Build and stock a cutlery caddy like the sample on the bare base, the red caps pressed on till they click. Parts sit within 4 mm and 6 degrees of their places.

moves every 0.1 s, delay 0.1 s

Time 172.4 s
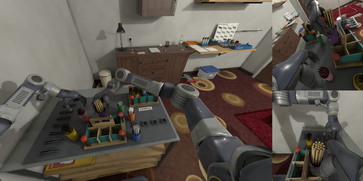C542 R452613331491587451402500519042t515518624i524574626m507575625r490543556l478542551e553575321 L409623345509598485413500451062t515491624i524414625m506414625r490460566l479461560e384578266

R503499499
hold
hold
R501506494499500500500 L503508499
R500514490498500500500 L504518498e502506501
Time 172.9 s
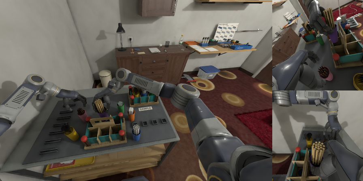C542 R452613331491587451402500519042t515518624i524574626m507575625r490543556l478542551e554575321 L409623345509598485413500451062t515491624i524414625m506414625r490460566l479461560e384578267

R501520492 L503524498
R501522496e500512497 L501524499
R501524498e499511497 L501523499
R502524498e498511497 L502520499
R502521498e498511497 L502511499
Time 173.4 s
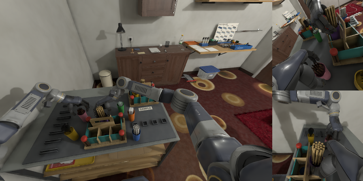C542 R452625329491586449402501519042t515518624i524574626m507575625r490543556l478542551e554581320 L409636345509598485413500451062t515491624i524414625m506414625r490460566l479461560e385583266

R502518498t502512498m499495499e498510497
R501514498e497508498
R501510498e497506498
R501505499e498503499
hold
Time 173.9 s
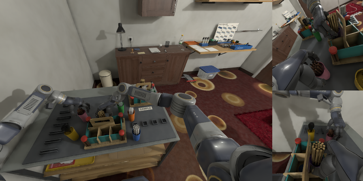C542 R452633328491586449402501519042t516518624i524574626m506575625r490543556l478542551e554586318 L410638345509598485413500451062t515491624i524414625m506414625r490460566l479461560e386585266

R502501499
hold
hold
Rt499512498m500495499
hold
L502498500
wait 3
